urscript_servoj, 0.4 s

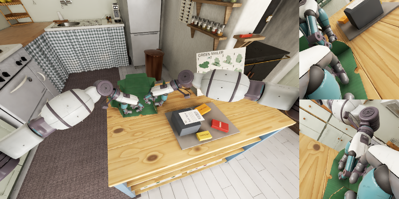R joints 94 59 -81 103 122 -40 -59, 676 -140 55, 6 33 -94, 19 92 33, 8, tips 25 40 130, 26 82 135, 8 54 93. L joints 83 34 -66 96 89 -61 -42, 683 -19 2, 1 -9 -100, 1 100 -9, 11, tips 24 -37 132, 26 -82 135, 9 -55 93. Torso joints 417. Base. Head -13 45. Camera 220 -17 572, 69 -16 -71, -22 -97 0
servoj([1.6350, 1.0303, -1.4117, 1.8028, 2.1210, -0.6933, -1.0366]) # right
rq_move(239) # right
set_thumb([0.025, 0.040, 0.130]) # right
set_index([0.026, 0.082, 0.135]) # right
set_middle([0.008, 0.054, 0.093]) # right
servoj([1.4547, 0.6003, -1.1457, 1.6749, 1.5447, -1.0714, -0.7379]) # left
rq_move(232) # left
set_thumb([0.024, -0.037, 0.132]) # left
set_index([0.026, -0.082, 0.135]) # left
set_middle([0.009, -0.055, 0.093]) # left
set_torso([0.417])
set_base([0.000, 0.000, 0.0000])
set_head([-0.2255, 0.7902])

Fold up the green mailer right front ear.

servoj([1.4054, 0.9793, -1.2269, 1.7487, 2.4109, -0.6295, -1.3837]) # right
rq_move(227) # right
set_thumb([0.024, 0.035, 0.134]) # right
set_index([0.026, 0.082, 0.136]) # right
servoj([1.4354, 0.5964, -1.1445, 1.6548, 1.5561, -1.0563, -0.7702]) # left
rq_move(211) # left
set_thumb([0.024, -0.027, 0.139]) # left
set_index([0.026, -0.082, 0.136]) # left
set_base([0.000, 0.000, -0.0008])
